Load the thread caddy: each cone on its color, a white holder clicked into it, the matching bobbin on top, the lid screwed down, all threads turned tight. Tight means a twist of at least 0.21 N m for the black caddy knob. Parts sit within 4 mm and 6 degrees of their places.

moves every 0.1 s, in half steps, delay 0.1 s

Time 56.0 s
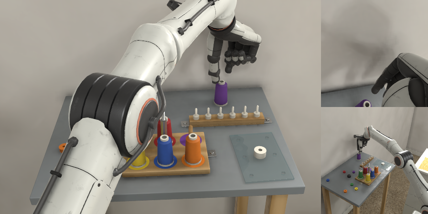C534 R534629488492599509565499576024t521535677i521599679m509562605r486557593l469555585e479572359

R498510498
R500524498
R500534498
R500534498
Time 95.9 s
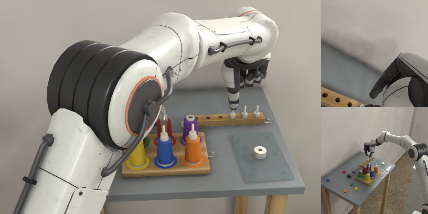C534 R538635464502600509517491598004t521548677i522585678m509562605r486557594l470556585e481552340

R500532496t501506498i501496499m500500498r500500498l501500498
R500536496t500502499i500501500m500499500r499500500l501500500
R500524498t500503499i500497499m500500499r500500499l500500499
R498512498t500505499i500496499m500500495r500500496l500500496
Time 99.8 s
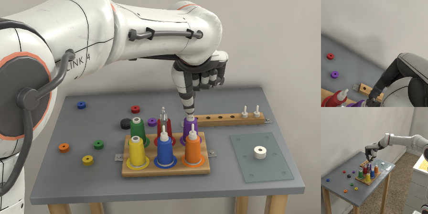C534 R509624441502600508518492598000t522557674i523578676m509564589r486561580l469560572e461533314

hold
Rt501507498i501494498
R500506498t502505499i501495499
R500514498t501504499i500496499
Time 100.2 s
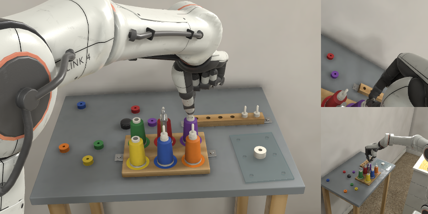C534 R509624441502600508518492598000t522557674i523578676m509564589r486561580l469560572e461533314

R500520498t501503499i500497499
R502520498
R502524496
R500526496t500502500i500497500
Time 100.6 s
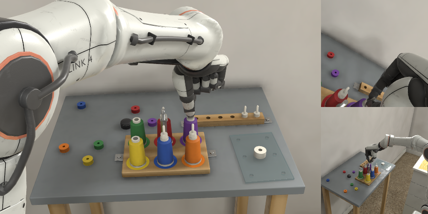C534 R509626441502600508518492598000t522557674i523579676m509564589r486561580l469560572e461533315

R500526498
hold
R498524498
hold
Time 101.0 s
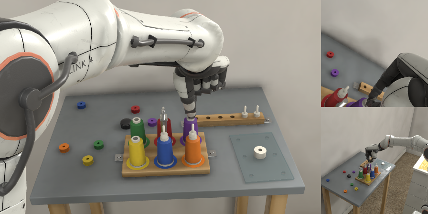C534 R510626441502600509518491598000t522557674i523579677m509563588r486561580l469560572e462533315

hold
R496526498
R494528500
R494530500
R496532498
hold
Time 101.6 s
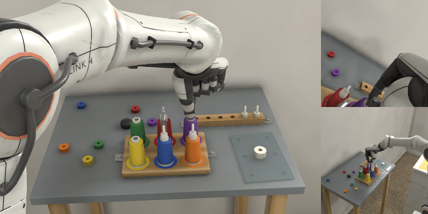C534 R509627441502600509518491598000t521557675i523579677m509563588r486561580l469560572e461533315

hold
R498512498i500498499
R498500498t500501500i500499500
R500500498t500499500i500501500
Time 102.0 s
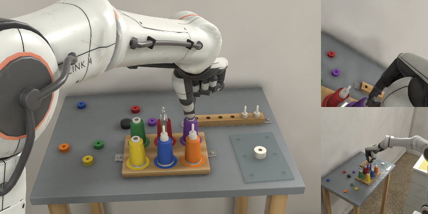C534 R509627441502600509518491598000t521557675i523580677m509563588r486561580l469560572e461533315

R500498498t500498500
R500484498i500501500
R500466500
R502458500
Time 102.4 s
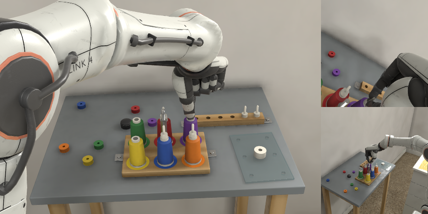C534 R509626441502600508518492598000t521555675i523581677m509563589r486561580l469560572e461533315

R506464502
R523480513t500496501i499502500m500500503r500498506l500499502
R544496529t500495501i499503500m500498510r500498505l501497507
R566510540500502502500t500494502i499503501m500499508r500496506l501498505
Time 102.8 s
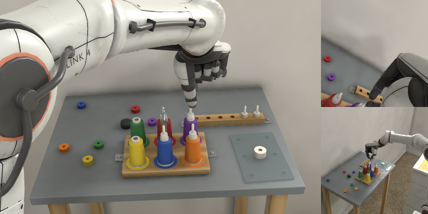C534 R511619442502600508518492598000t521555675i523581677m509563589r486560581l468559573e462533315

R579516549m500497507r500498507l501498508
R583522551502502500500t500497501m499500508r500499507l501499506
R583526551504504498500r500500506
R579530549m499502505
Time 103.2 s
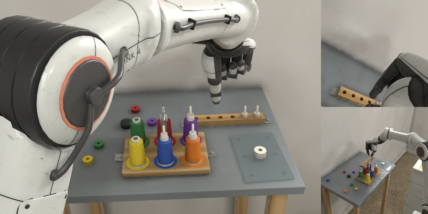C534 R527622452501600507519493598002t521549677i522585678m509560600r486557590l469556582e472541328

R572534544m500501502r500500502l501500502
R558536535i500501500
R543534526504502498500m500500501
R521528515
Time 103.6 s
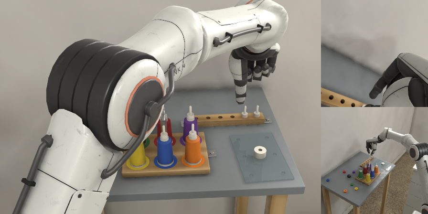C534 R543630462501600507520493598004t521548677i522585678m509562605r486557594l470556585e483552339

R508520504
R500510498
R498502498
hold
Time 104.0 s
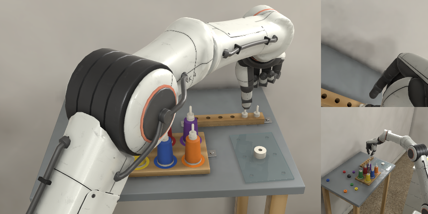C534 R546635464501600509521491597004t521548677i522585678m509562605r486557594l470556585e485555341

R498496500500500500500
hold
hold
R498516498t500501500i500498500
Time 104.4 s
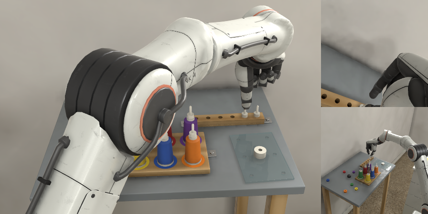C534 R546635464501600509521491597004t521548677i522585678m509562605r486557594l470556585e485555341

R500534498
R500538498
R498526498
R498512498
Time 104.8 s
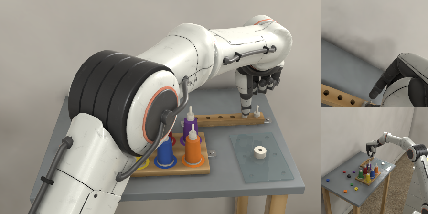C534 R546641464501600509521491597002t521549677i522583678m509562605r486557594l470556585e485557342

hold
hold
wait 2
R498498498t500503500i500496500
Rt500505500i500494500
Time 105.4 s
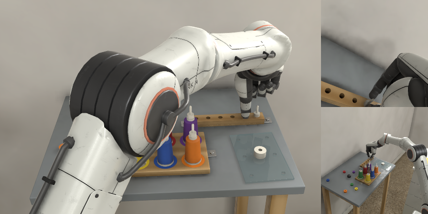C534 R546643464501600509521491597002t521549677i522583678m509562605r486557594l470556585e486557342

Ri501494500
Rt500505500i501494500
Rt500505500i501495500
Rt501503499i501495498l500500499
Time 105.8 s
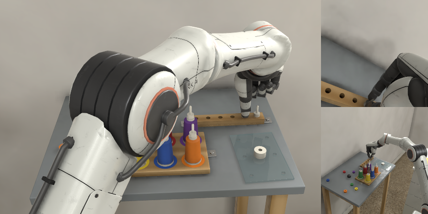C534 R546643464501600509521491597000t521554677i523578679m509562605r486557594l470556585e486557342

Rt501508497i501490496m500500496r500500497l500500497
Rt501514495i502486494r500500496l501500496
Rt502515494i503486494m500500495r500500496
Rt502516495i503485495m500500495r500500496l501501496
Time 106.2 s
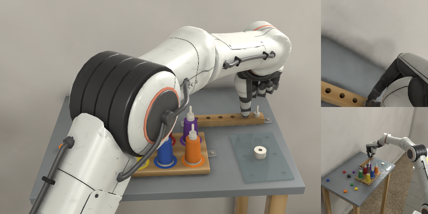C534 R546643464501600509521491597000t521554677i523575678m509562602r486557591l470556582e486557342

R498494498t502515495r500500496
R498476498m500500496r500500496l501501497
R496456498m500500496r500501496l500501497
R490442491
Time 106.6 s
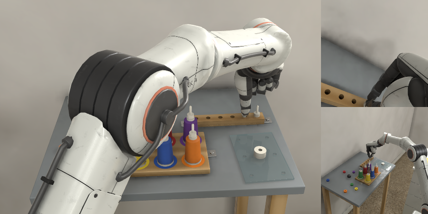C534 R546640464501600509521491597000t521555676i524576679m509562597r486557586l470557578e485556342

R477440485m500500496r499501496l500501497
R454436471t503514495m500500496r499501496l500501497
R432436460
R421438451m500501497r500502498l500501498
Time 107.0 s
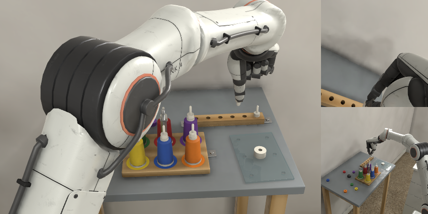C534 R539627460502600509521491597000t521555676i524576679m509562592r486558582l469559574e481550337

R419442449
R415446447
R413450447498500502500m500501499r499502499
R413456447
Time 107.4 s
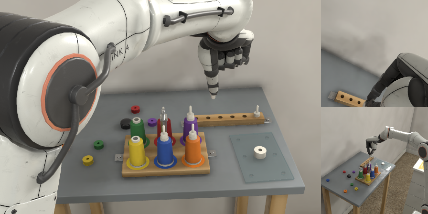C534 R521615449502599510521490597000t521555676i524575679m509563589r486560580l469559573e468537323

R411460445
R409466443
R407472443
R407484443
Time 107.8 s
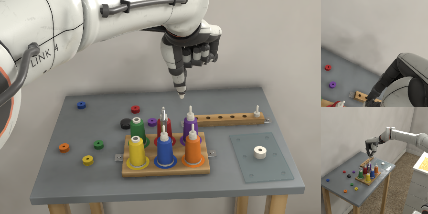C534 R502607437502599510521490597000t521555676i524575679m509564589r485561580l469559573e456530307

R405496443498500502500
R415520447
R426542454
R450558469
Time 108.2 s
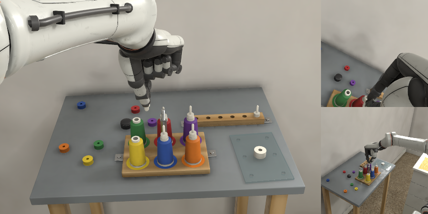C534 R483608426502599510522490597000t521555676i524575679m509564589r485561580l469559573e448528291

R473558484
R488548493
R496532496
R500516498
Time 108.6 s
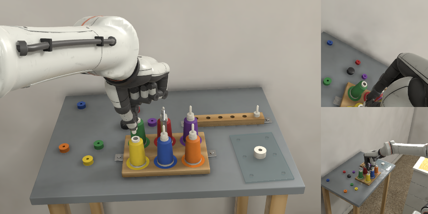C534 R477620422502600509522491597000t521555676i524575679m509564589r485561580l469559573e447528288

hold
Rt504515495
hold
hold
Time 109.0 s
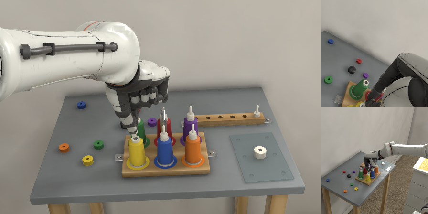C534 R477621422502600509522491597000t522555676i524575679m509564589r485561580l469559573e447528288

hold
hold
R502498500
hold
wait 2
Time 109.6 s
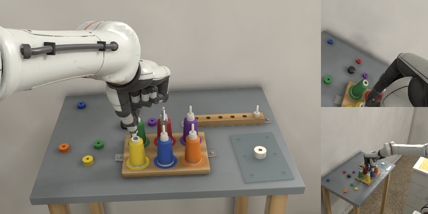C534 R478621423501600509522491597000t522555676i524575679m509564589r485561580l469559573e447528289

R500504498502500496500
R500508500
R500512500502500496500
R500512498502500498500
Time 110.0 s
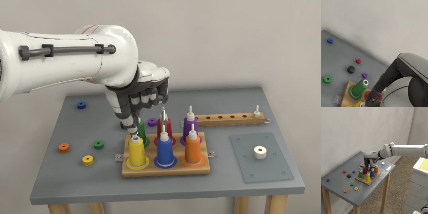C534 R478622423503599510521489597000t522555676i524575679m509564589r485561580l469559573e447528288

R500506498
hold
hold
R500506500t503513496i501486495
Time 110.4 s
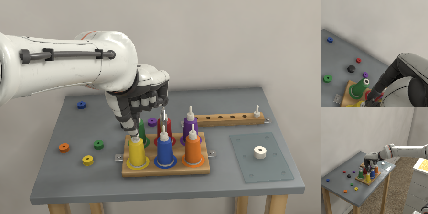C534 R478623423504599511521489597000t522555676i524575679m509564589r485561580l469559573e447528289

R502514500t503511497i501488496
R502518498t503510497i501489496
R500520498t503509497i501490496
R500522496t503509498i501491497
